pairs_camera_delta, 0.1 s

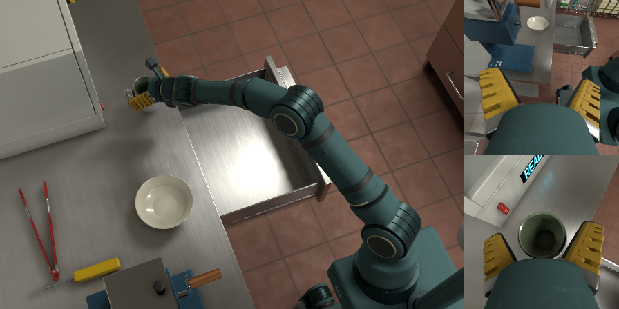R -243 -186 1715, -66 -11 75, 55 -75 37, 87. L 94 447 1193, -39 -47 79, 92 -29 27, 87. Camera 1747, 3 -43 -90

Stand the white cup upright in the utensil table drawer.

R: position x=+1 y=+2 z=+2 rotation rx=+0.3 ry=-0.3 rz=+0.2 grip=+1 | L: position x=+0 y=+0 z=+0 grip=+1
